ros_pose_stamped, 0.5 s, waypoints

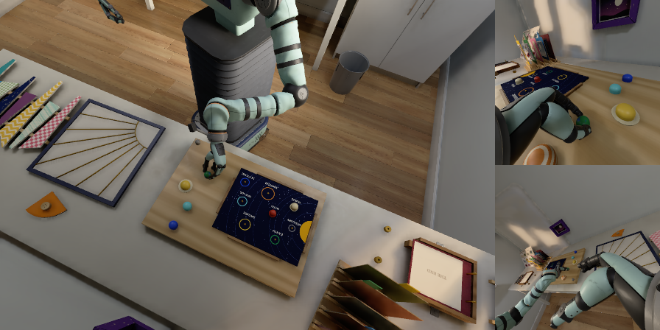R 394 -41 329, -45 86 -24, 88 38 -28, 81, tips 13 -10 103, 18 89 104, 3 90 105. L 524 420 44, 59 -8 -81, -13 -99 0, 9, tips 13 -24 104, 13 -53 105, 5 -36 58. Base. Camera 708 705 807, -35 -25 -90, -69 72 7
right_pose: {position: {x: 0.3941, y: -0.0410, z: 0.3289}, orientation: {x: -0.504, y: -0.607, z: -0.239, w: 0.567}}
right_gripper: {position: 0.0806}
right_thumb: {thumb_x: 0.0126, thumb_y: -0.0103, thumb_z: 0.1033}
right_index: {index_x: 0.0178, index_y: 0.0890, index_z: 0.1043}
right_middle: {middle_x: 0.0034, middle_y: 0.0896, middle_z: 0.1053}
left_pose: {position: {x: 0.5239, y: 0.4203, z: 0.0436}, orientation: {x: 0.948, y: -0.062, z: 0.311, w: 0.019}}
left_gripper: {position: 0.0086}
left_thumb: {thumb_x: 0.0130, thumb_y: -0.0235, thumb_z: 0.1040}
left_index: {index_x: 0.0130, index_y: -0.0530, index_z: 0.1050}
left_middle: {middle_x: 0.0051, middle_y: -0.0364, middle_z: 0.0581}
base: {forward: 0.0000, left: 0.0000, turn_left: 0.000}

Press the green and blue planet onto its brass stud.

right_pose: {position: {x: 0.3946, y: -0.0402, z: 0.3287}, orientation: {x: -0.504, y: -0.606, z: -0.240, w: 0.567}}
left_pose: {position: {x: 0.5242, y: 0.4458, z: 0.0658}, orientation: {x: 0.948, y: -0.062, z: 0.311, w: 0.019}}
left_gripper: {position: 0.0000}
left_thumb: {thumb_x: 0.0140, thumb_y: -0.0356, thumb_z: 0.1010}
left_index: {index_x: 0.0150, index_y: -0.0419, index_z: 0.1020}
left_middle: {middle_x: 0.0052, middle_y: -0.0365, middle_z: 0.0537}
base: {forward: 0.0000, left: 0.0001, turn_left: 0.000}
